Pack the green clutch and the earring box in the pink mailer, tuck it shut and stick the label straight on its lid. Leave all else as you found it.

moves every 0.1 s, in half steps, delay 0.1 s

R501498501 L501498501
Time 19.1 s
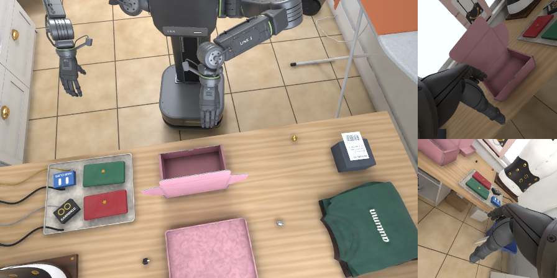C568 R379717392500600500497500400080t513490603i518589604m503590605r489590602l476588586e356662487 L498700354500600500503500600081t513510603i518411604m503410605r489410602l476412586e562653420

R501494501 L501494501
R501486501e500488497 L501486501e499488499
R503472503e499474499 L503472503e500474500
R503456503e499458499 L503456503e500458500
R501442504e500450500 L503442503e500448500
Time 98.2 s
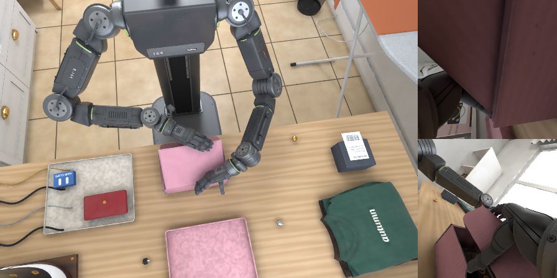C568 R494726334561575474566434464080t513479597i518600598m503601599r489601595l477597579e378697358 L504742293481570431598519493081t513509603i517415606m503410605r490410602l476412586e558714390

hold
R501500501499498499500
R501498504497492497500t497500500
R501496507494486494500
R501496510490476493500
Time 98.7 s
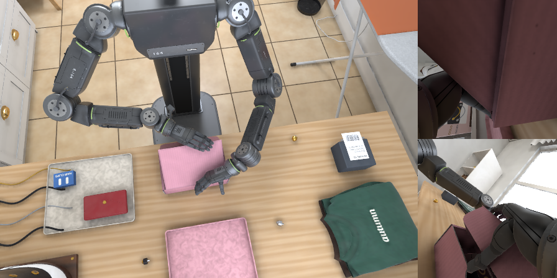C568 R494725335562574474566433466080t513479597i518600598m503601599r489601595l477597579e378697358 L504742293481570431598519493081t513509603i517415605m503410605r490410602l476412586e558714390

R503496514489470494500
R504498518484464498500
R504500521482460501500
R505500523479458504500
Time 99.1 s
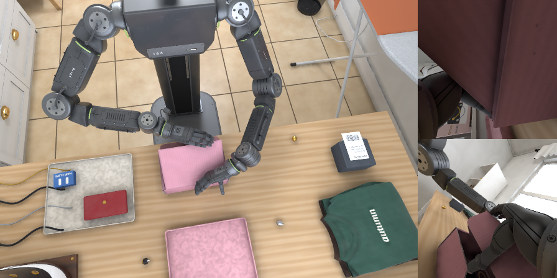C568 R495725337568571480568429482080t512479597i518600598m503601599r489601595l477597579e377698359 L504742293481570431598519493081t513509603i517415605m503410605r490410602l476412586e558714390

R504502524479458507500
R504502524479460509500
R502504523480462508500
R502504520483466508500
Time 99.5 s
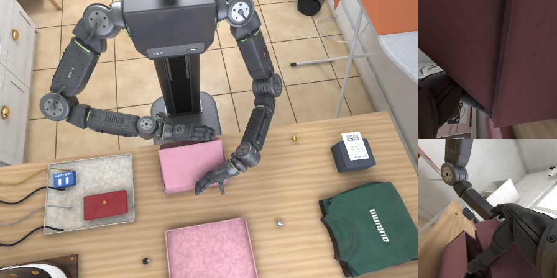C568 R495725341569571487572431506080t512479597i518600598m503601599r489601595l477597579e377695357 L504742293481570431598519493081t513509603i517415605m503410605r490410602l476412586e558714390

R501502516486472505500t498500499
R503500511490480504500
R503502509493486504500
Rt499499500
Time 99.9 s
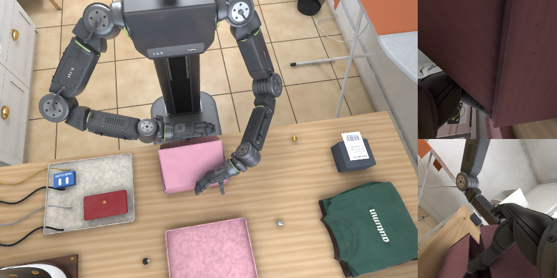C568 R495726343568572491572434521080t513478596i518600598m503601599r489601595l477597579e378693355 L504742293481570431598519493081t513509603i517415605m503410605r490410602l476412586e558714390

R503500503499494501500
hold
hold
Rt497501501
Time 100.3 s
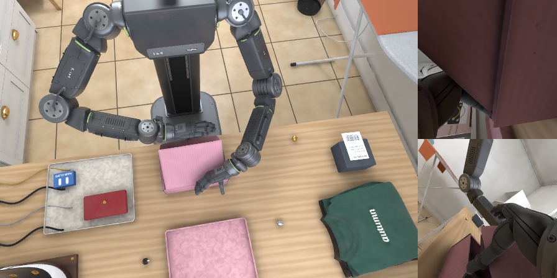C568 R496726343568573492572435524080t514477596i518600598m503601599r489601595l477597579e379692354 L504742293481570431598519493081t513509603i517414605m503410605r490410602l476412586e558714390

hold
Re501512507
Re501526518
Rt498501500e502542531
Re503554541
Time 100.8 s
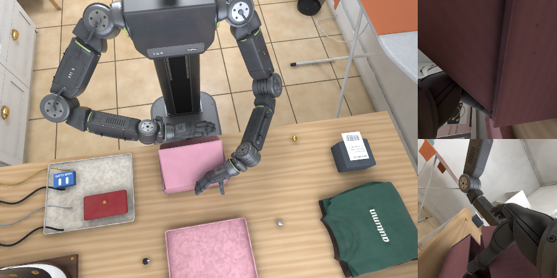C568 R496726343568573492572435524080t512478597i518600598m503601599r489601595l477597579e379693355 L504742293481570431598519493081t513509603i517414605m503410605r490410602l476412586e558714390

Re508566551
Rt498501500e514574558
R501500501e523580567
Re530578571
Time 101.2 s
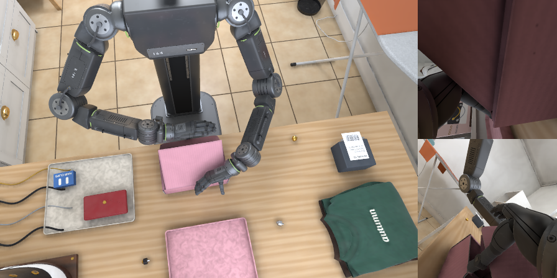C568 R496726344568573493572435524080t513479597i518600598m503601599r489601595l477597579e380703362 L504742293481570431598519493081t513509603i517414605m503410605r490410602l476412586e558714390

R500500500
hold
Re508514511
Rt497500500
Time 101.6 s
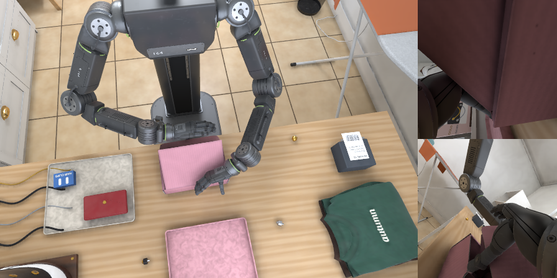C568 R496726343568573492572435523080t513479597i518600598m503601599r489601595l477597579e383712371 L504742293481570431598519493081t513509603i517414605m503410605r490410602l476412586e558714390

hold
hold
R501498499503506497500
R500496494507512496500
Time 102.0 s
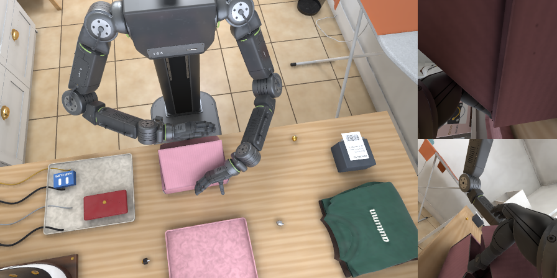C568 R496726343568573492573435523080t512479597i518600598m503601599r489601595l477597579e383713372 L504742293481570431598519493081t513509603i517414605m503410605r490410602l476412586e558714390

R500496489511522495500
R499496484516530493500
R499496482520538492500
R499494479521540491500t498499499
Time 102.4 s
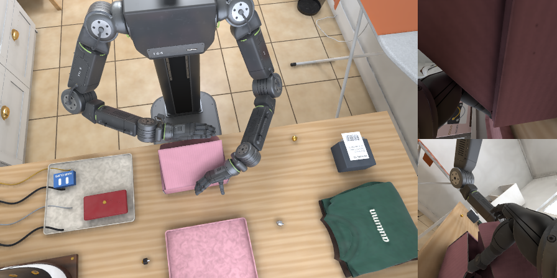C568 R496726341568572488573432509080t512479597i518600598m503601599r489601595l477597579e382713373 L504742293481570431598519493081t513509603i517414605m503410605r490410602l476412586e558714390

R498494480521542491500
R498494480520542492500t498499499
R498498480520542495500
R496502479518540502500
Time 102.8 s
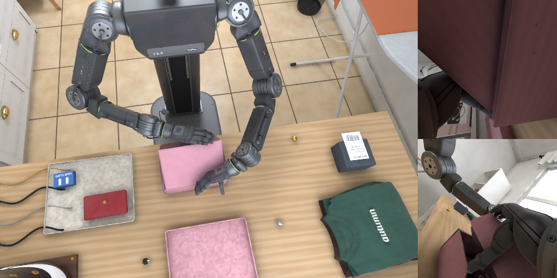C568 R495725337568571481569429483080t513478597i518600598m503601599r489601595l477597579e383718380 L504742293481570431598519493081t513509603i517414605m503410605r490410602l476412586e558714390

R498508474513532510500t498499500
R501512472507522519500t498500500
R505514470501510524500i500499500
R508514473497504528500t496501500
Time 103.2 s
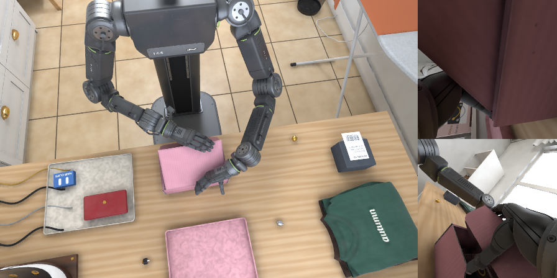C568 R495726333560576475568435466080t514477597i518601597m503601599r489601595l477597579e393726392 L504742293481570431598519493081t513509603i517414605m503410605r490410602l476412586e558714390

R509514483491502534500
R511514492489504541500
R510514499488506545500i501496502
R511516500488508548500i501495503
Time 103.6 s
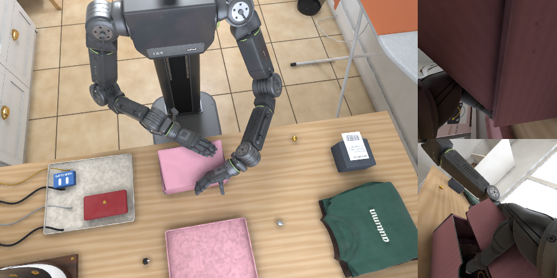C568 R496729330545584471578447466080t515478596i517603595m503601599r489601595l477597579e399728390 L504742293482570431598519493081t513509603i517414605m503410605r490410602l476412586e558714390

R510518502485508548500i501494503
R508518503485508548500t495501501i502493504
R507520507489506549500e543498473
R503520511493506551500t494502501i503492504e536490457 Lt500501500i501497499
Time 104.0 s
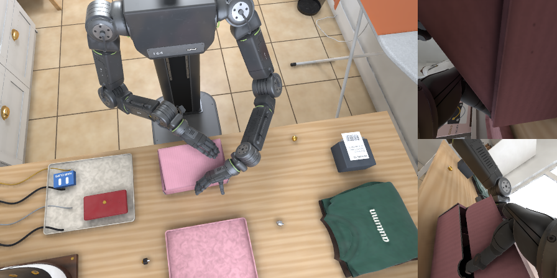C568 R497732330521590462587465465080t514477596i517602596m503601599r489601595l477597579e407729389 L504742293481570431598519493081t513509603i517414605m503410605r490410602l476412586e558714390

R498520516502502545500t494502501i502494503e526488452 Li501496499
R494522520509498538500t494503501e515484449 Li502496499
R491524522514496529500e502486459 Li502496499
R488524522511496520500e493488470
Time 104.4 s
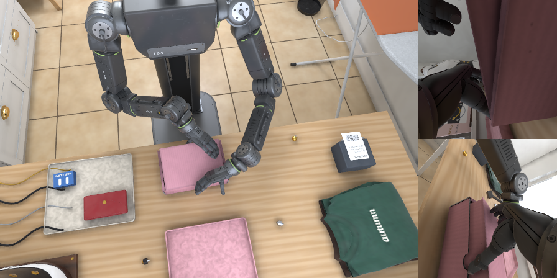C568 R496735332499593463592487463080t510478597i518599598m503601599r489601595l477597579e412728383 L504742293481570431598519493081t513510603i517411604m503410605r490410602l476412586e558714390

R488524520508498511500t499501500i501497502e488492487 Li502498499
R490522515506498506500e489498497
R493516510504498501500t503499500
Rt504498499
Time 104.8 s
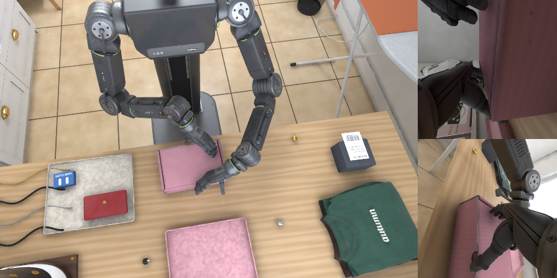C568 R494739335493594467593494463080t509480597i518599599m503601599r489601595l477597579e410726380 L504742294481570431598519493081t513510603i519410603m503410605r490410602l476412586e558714390

Li500500501
Ri502497501
hold
Ri502497501 Li500502501
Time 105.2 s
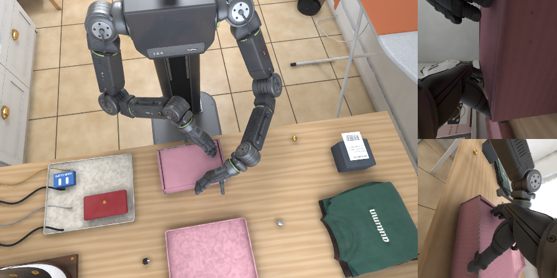C568 R494740335494595468593494464080t513478597i517600598m503601599r489601595l477597579e410727380 L504742294481570431598519493081t513510603i518410604m503410605r490410602l476412586e558714390

R499490504t500505503i501492505m500495504r500496503l500495504 L501486496t500495501i499505501m500505500r500506500l500504502
R499468504t500511507i501489507m500489507r500490506e495480460 L506462483t500490501i499510501m500511500r500512500l500508504
R483450494506494503500t500506504i500498501m500499500r500495504e466450413 L527442488500498506500t500490501i499512501m500511500r500512500
R457446469513488504500t500513504i500494501m500496500r500494504l499497502e433418381 L556434510500492514500t500489500i500510500m500511500r500505500
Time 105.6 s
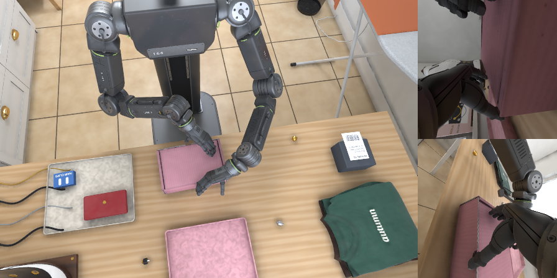C568 R494737336493595468593494464080t513484601i518593602m503595603r489595599l477592583e409726379 L504739292481570431598519493073t513504605i518419606m504418605r490419602l476418589e558713389

R432454446520482506500t500528505i499485504m500490502r500496502l499497502e406394377 L586440540498488524500t500492501i500503500m500501500r500504500l500504502
R414464430525480506500t500502501i500495502m500498502r500498501e392376390 L602450566499484531500t500499500m500501500l500504502
R407468423528478506500m500498503r500498501e393366409 L610458580499484534500t500497500i500501500m500501500r500504500
R404470418528478506500m500501501e406374435 L614462584499482534500t500486499i500508500m500506500
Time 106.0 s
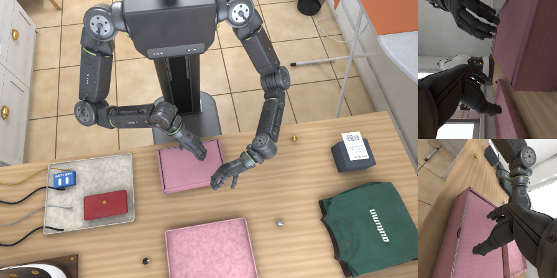C568 R484731328493597477596501473076t512499605i517586605m503590604r489591601l477587586e397712360 L517730298477567430595532499061t513496605i517424606m504422605r490424602l476423591e566712396

R404470418528478506500e429398458 L614464584499482534500t499500500i500501500m500502500
R410472420527480505500e451420472 L614466584499482534500t500495500i500503500m500503500
R422476433523482503500e466436480 L614468584499482534500t500507500i500498500m500500499
R439480448517486503500e479448481 L616470586498482535500
